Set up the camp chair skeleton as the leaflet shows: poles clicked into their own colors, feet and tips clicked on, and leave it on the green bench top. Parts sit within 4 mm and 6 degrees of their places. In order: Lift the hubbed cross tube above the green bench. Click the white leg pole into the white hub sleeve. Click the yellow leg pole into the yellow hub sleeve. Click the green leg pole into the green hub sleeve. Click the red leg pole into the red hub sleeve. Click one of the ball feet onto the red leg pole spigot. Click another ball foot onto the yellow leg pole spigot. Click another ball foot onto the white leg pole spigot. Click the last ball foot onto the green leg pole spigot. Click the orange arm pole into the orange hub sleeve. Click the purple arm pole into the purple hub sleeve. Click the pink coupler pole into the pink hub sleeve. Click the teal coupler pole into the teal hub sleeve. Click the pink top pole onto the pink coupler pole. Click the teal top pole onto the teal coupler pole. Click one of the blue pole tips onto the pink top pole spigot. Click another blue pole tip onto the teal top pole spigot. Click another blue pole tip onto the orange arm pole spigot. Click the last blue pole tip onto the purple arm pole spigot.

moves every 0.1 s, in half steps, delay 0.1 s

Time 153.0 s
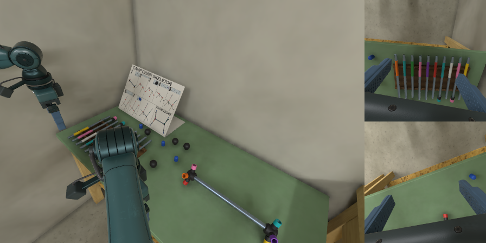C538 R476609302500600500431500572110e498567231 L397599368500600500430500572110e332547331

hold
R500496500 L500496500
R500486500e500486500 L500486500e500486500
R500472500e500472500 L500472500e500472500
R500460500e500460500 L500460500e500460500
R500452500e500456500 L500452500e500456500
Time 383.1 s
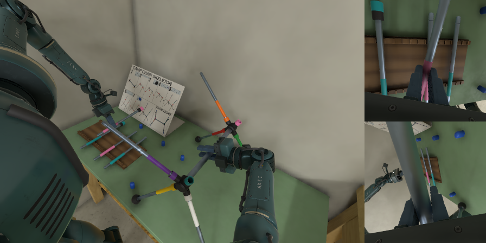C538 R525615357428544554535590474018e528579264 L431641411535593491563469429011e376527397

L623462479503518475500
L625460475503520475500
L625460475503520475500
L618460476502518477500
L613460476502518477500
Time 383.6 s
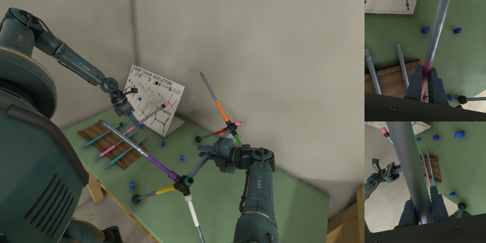C538 R525615357428544554535590474018e528579264 L460632406552584486544460420011e377535400

L610454475505518476500e490626498
L610448473509520476500e510638494
L612442469511520477500e537630493
L611442466511520477500e560610495
L607444467513520477500
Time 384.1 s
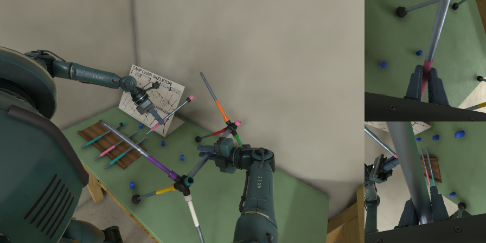C538 R525615357428544554535590474018e528579264 L492618398567572480518458411011e383572400

L601446468512520479500
L600444468512520479500
L600438461514520476500
L596434452518522475500
L590430445521522475500
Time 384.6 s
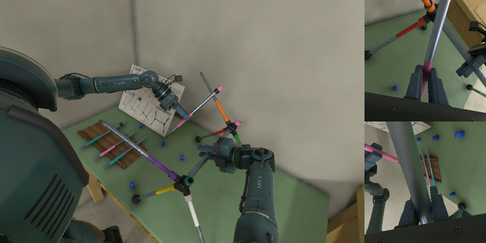C538 R525615357428544554535590474018e528579264 L519602388576560474492469405011e407585399

L587428442524522474500
L585428443524520474500
L579430445523520475500
L571438449519518478500
L554454461515514483500
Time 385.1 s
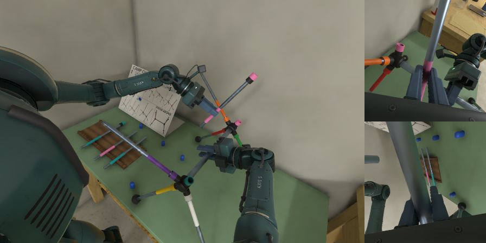C538 R525615357428544554535590474018e528579264 L541583373582548470469494405011e429586396

L536468475510510489500
L519484489505504494500
hold
hold
hold
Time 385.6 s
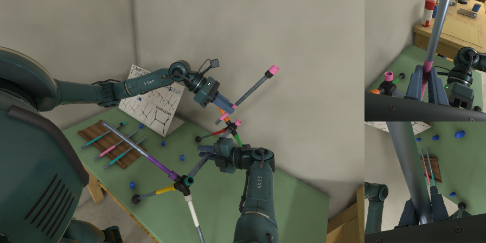C538 R525615357428544554535590474018e528579264 L548577368584544468463503407011e434585394

hold
hold
L514502507
L532502513
L555502519
L574504526499500502500
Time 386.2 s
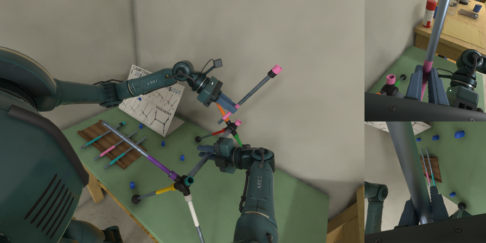C538 R525615357428544554535590474018e528579264 L554577370584544468463503407011e439584393

L588504533
L592504535
L579506533
L559512526
L532514517
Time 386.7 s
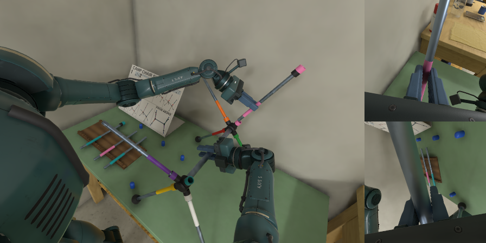C538 R525615357428544554535590474018e528579264 L574579378583544467463502407011e457576385

L511512510
L502506505
L501504503499500502500
hold
hold
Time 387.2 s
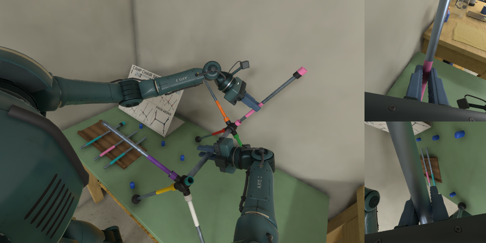C538 R525615357428544554535590474018e528579264 L575580379583545468463502407011e459576384

L499506502
L497510501501500498500
L496514505
L496514505
L496514505
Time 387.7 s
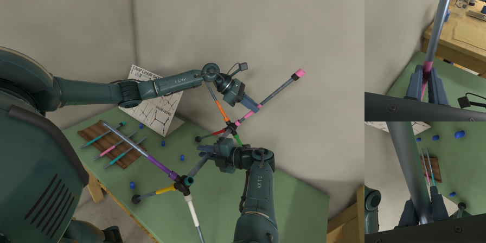C538 R525615357428544554535590474018e528579264 L574582379584544468463502407011e457578385

L496512503
hold
hold
hold
L502504501
L499508502
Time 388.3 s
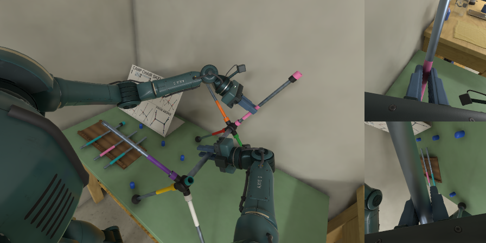C538 R525615357428544554535590474018e528579264 L574584380584544468463502407011e456578385

L496516505
L490524506
L490528506499500502500
L490528506
L490528506500498504500
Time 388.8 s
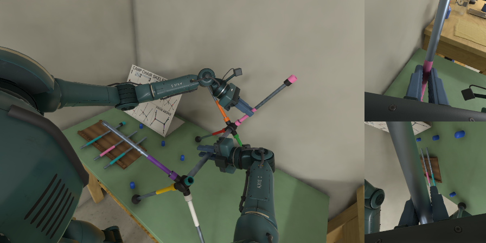C538 R525615357428544554535590474018e528579264 L572587380584543468463502407011e454581385

L490532506
hold
hold
L496526505
L498520504
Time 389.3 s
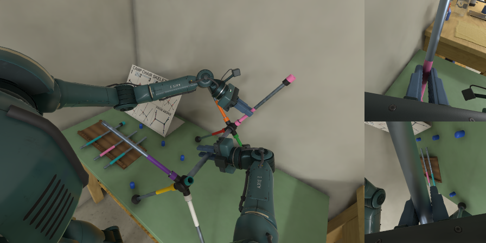C538 R525615357428544554535590474018e528579264 L571587380585542468464503407011e453582386

L502514501499502506500
L502508501500502504517
L502506501
hold
L502500501500500500500
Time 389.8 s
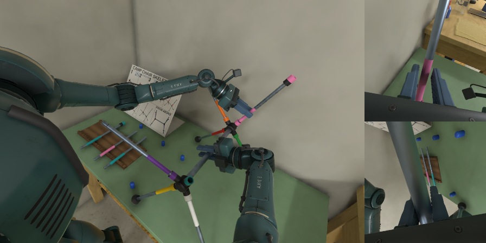C538 R525615357428544554535590474018e528579264 L572588380584544468463502407028e454581385

hold
L491498505
L480492508
L464486516499498502500
L449486520498498504500
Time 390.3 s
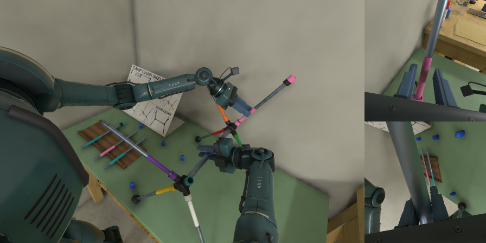C538 R525615357428544554535590474018e528579264 L567586382584544468464502407028e450582388

L427500523496492509500
L410520521495486515500
L399536521493480519500
L398544520492478521500
L391550519492478523500
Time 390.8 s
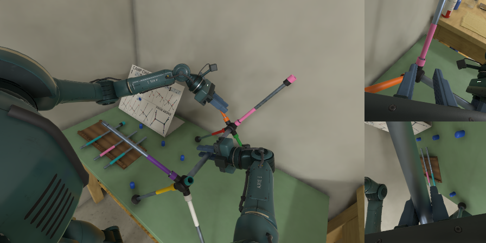C538 R525615357428544554535590474018e528579264 L543591388581554478478494403028e427584397

L386552521492476525500
L383554522492476527500
L383554522490474526500
L386552521491476524500
L390548521493476523500
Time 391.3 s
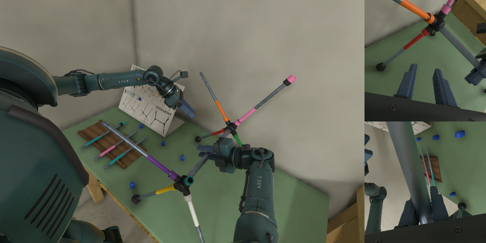C538 R525615357428544554535590474018e528579264 L512604393571570491503484401028e400578402

L389550520492476525500
L384550520491476524500
L379552522491474524500
L381550521492474525500
L385550518492476525500
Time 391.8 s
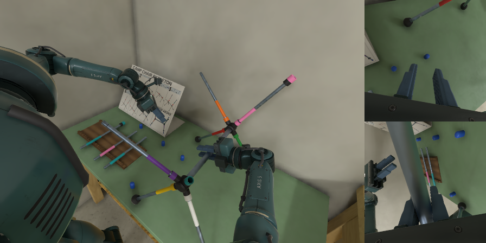C538 R525615357428544554535590474018e528579264 L481617398555583501529481406028e378554401

L389546518491478524500
L387546519491476524500
L381548521492474525500
L380550519492474525500
L380550519492476525500
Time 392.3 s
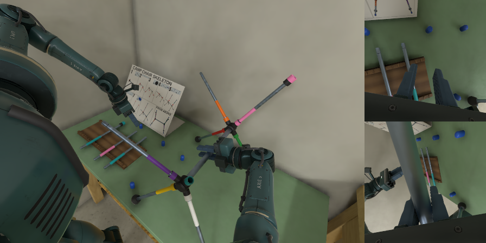C538 R525615357428544554535590474018e528579264 L453628403537593504551483416028e374531398

L385548518492476525500
L388544517493476523500
L385544518493476523500
L381546517491476524500
L386544517491476524500
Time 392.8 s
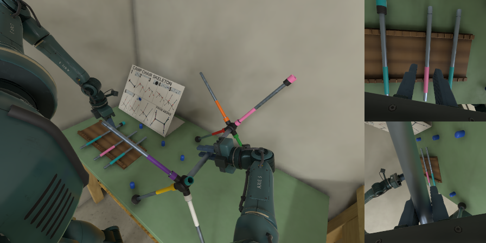C538 R525615357428544554535590474018e528579264 L419641407513599503573492432028e375521395

L398540514494478522500
L422530511497484516500
L447520508497490512500
L475510506497494507500
hold
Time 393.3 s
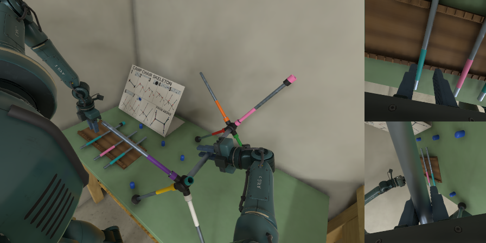C538 R525615357428544554535590474018e528579264 L400648410500600499582499443028e376523396

hold
L502500501
L500504500
L500514500
L500528500
L501548503500502500500
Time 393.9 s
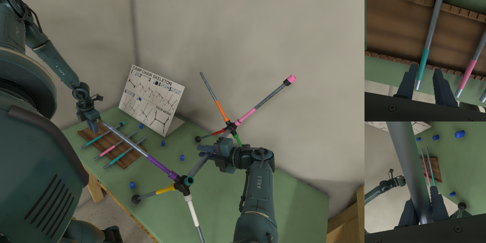C538 R525615357428544554535590474018e528579264 L400649410500600499582500443028e376524396

L501562503
L499560502
L499548502501502503500
L501530503
L502518501500500500472
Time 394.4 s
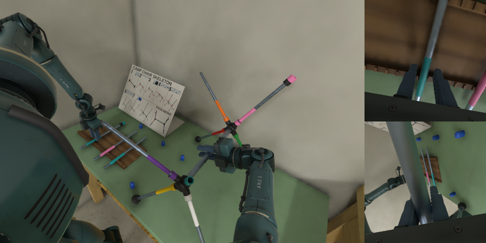C538 R525615357428544554535590474018e528579264 L400662410499600499581500442028e375537399

L500510500
hold
hold
hold
hold
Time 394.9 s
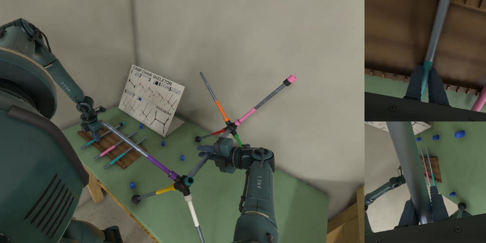C538 R525615357428544554535590474018e528579264 L400665410499600499581500442011e375540399

L502496501
L502484501
L504468502
L509446495499502497500
L522430486495504496500
L547432467490510489500
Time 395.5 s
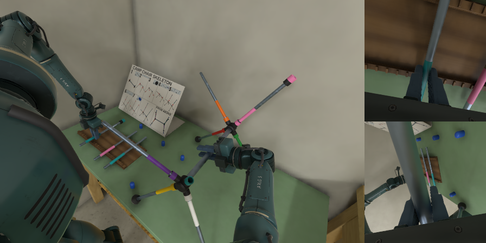C538 R525615357428544554535590474018e528579264 L401656409501600499581499441011e376529398

L572442450484518482500
L588452440482522478500
L594458436478522476500
L600458430477526474500
L601454428479528470500
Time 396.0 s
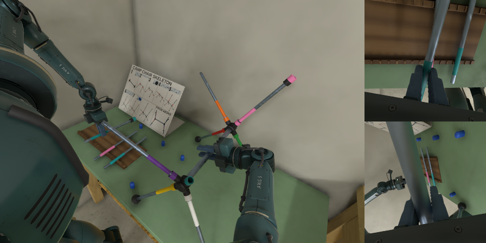C538 R525615357428544554535590474018e528579264 L421642395517597482568476431011e373525395

L601448426480532468500
L601442426481536466500
L597440426481538466500
L594438427481538466500
L594434427483540465500
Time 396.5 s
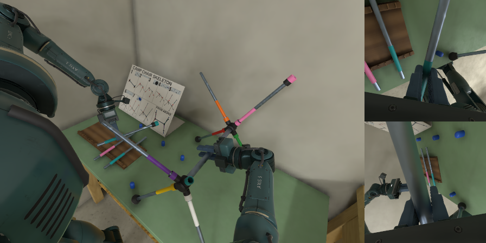C538 R525615357428544554535590474018e528579264 L447627375534584457532447421011e371534397

L590432428484542464500
L584428427486544460500
L579426427488546459500
L579424427488546459500
L576426430488546459500
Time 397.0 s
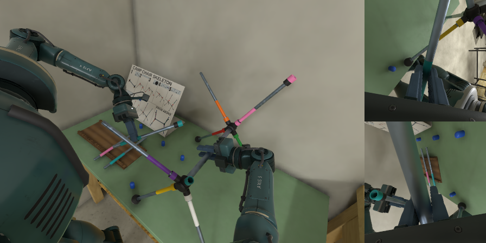C538 R525615357428544554535590474018e528579264 L469608356537564433479435427011e379554402

L570426431489546457500
L562428434491546458500
L559424433492548456500
L556422429494552453500e620562495
L553422430494552453500
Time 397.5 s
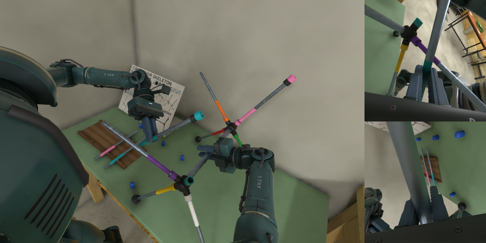C538 R525615357428544554535590474018e528579264 L486588337524545414428449453011e405576403

L549426435495550455500
L539444450495538464500
L526464468496524476500
L513482486
L504494495499502497500
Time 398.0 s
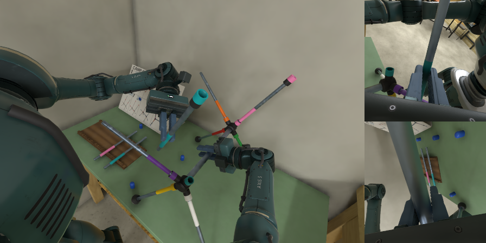C538 R525615357428544554535590474018e528579264 L496573325506537407405474484011e427581399

hold
hold
L512504493
L526506482
L545510466
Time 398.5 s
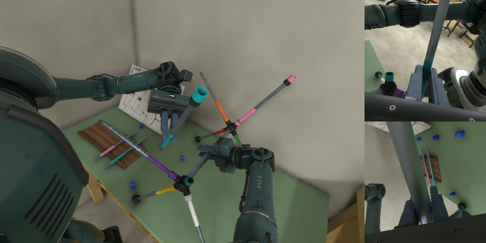C538 R525615357428544554535590474018e528579264 L498573323505536407404476485011e431582397

L560514453
L571516443
L573516439500500500500
L562518448
L547520462
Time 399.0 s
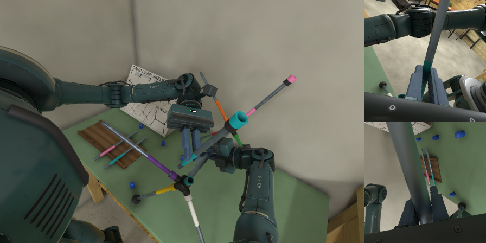C538 R525615357428544554535590474018e528579264 L512576310505536407404475485011e446584390

L528518482
L511516496
L504510502
hold
hold
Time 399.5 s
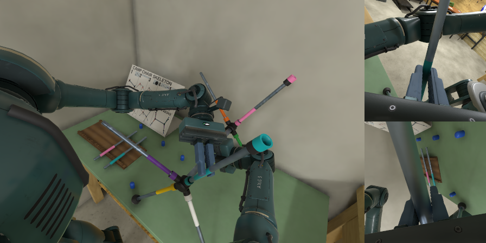C538 R525615357428544554535590474018e528579264 L518580305505536407404476485011e451585385

hold
L498504504501500503500
L497508505
L497512507
L497514507
L497512505
